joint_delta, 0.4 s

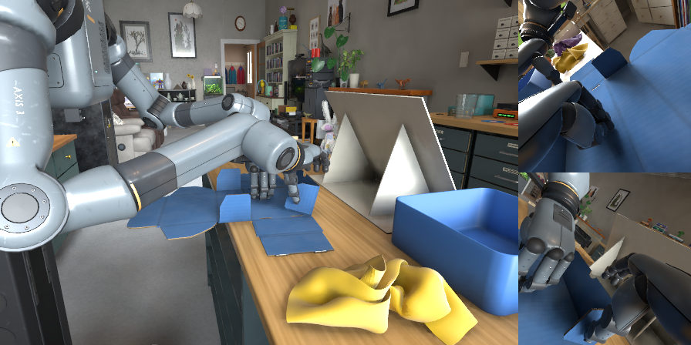R joints -4 25 -19 118 47 -40 -24, 536 -97 873, 37 36 -86, 63 59 51, 83, tips 16 -3 124, 28 96 125, 6 97 125, -17 96 121. L joints 25 33 -46 108 64 -69 -39, 448 0 816, 0 -1 -100, 5 100 -1, 0, tips 13 -47 119, 23 -44 121, 6 -54 122, -13 -51 121. Torso joints 675. Base. Camera 250 -754 1096, 25 93 -27, 96 -27 -1

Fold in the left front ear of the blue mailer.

R481355480481186465671501t500500500i500500500m500500500r500500500 L500497496484499504491500t508475486i499515492m500508497r500500500 T499 B500500500
